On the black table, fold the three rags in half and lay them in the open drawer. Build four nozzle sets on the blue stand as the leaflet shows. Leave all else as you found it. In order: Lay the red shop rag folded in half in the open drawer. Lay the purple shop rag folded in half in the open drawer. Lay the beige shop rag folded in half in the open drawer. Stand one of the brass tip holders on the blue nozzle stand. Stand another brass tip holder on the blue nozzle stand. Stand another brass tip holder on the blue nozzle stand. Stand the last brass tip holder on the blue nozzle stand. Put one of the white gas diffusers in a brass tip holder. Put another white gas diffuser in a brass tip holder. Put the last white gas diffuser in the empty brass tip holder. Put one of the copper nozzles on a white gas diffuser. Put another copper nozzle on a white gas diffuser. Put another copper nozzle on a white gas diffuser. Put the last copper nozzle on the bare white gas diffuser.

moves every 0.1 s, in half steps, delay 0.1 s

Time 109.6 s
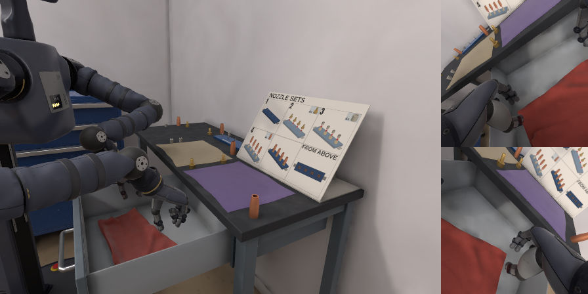C517 R468601397496600496576505564030t515524624i524569625m506569625r490540566l478539560e406543317 L429601437496600497424495435030t515475625i523431625m506430626r490460566l479461559e432543498

hold
R498502501t500499500i500501500m500501500 L500502500t500501500i500499500m500499500
R499514502502504499500 L498514501499506498500
R499528502501512498500e497510503 L496528501501512498500
R499542504503518495500 L496542501503518497500e489522505
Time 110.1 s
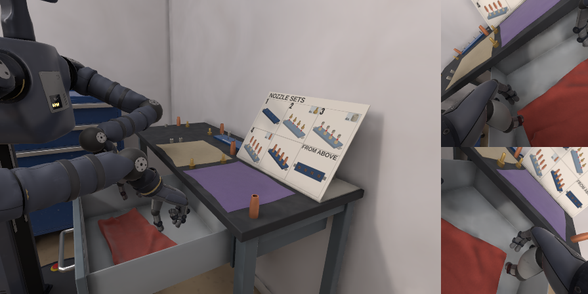C517 R468604397497600497579504561031t515523624i524570625m506570625r490540566l478539560e405544317 L429604437497600498421496439031t515476625i523430625m506430626r490460566l479461559e431543499

R499550504505522495500 L498552501505522495500e486526504
R499552502503518495500 L498552501503518495500e485528504
R500546500501512498500 L498544501501512496500
R500536500 L498536501
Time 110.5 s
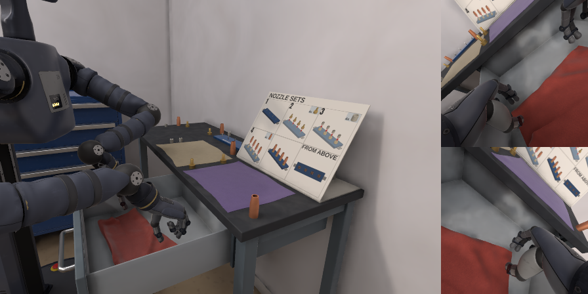C517 R468614397500600500586501552032t515523624i524570625m506570625r490540566l478539560e403550319 L429614437500600500414500448032t515476625i523430625m506429626r490460566l479461559e428549499

R498530501 L500530500
R500524500 L500524500
R500520500 L500518500
R500512500 L500512500
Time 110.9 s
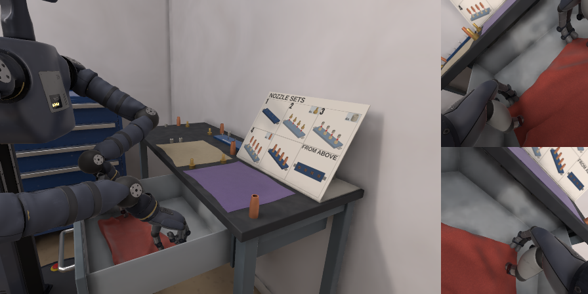C517 R468620397500600500586500551032t515523624i524570625m506570625r490540566l478539560e402553321 L429620437500600500414500450032t515476625i523430625m506429626r490460566l479461559e427551499

R498506501
R500502500 L498504501
hold
hold
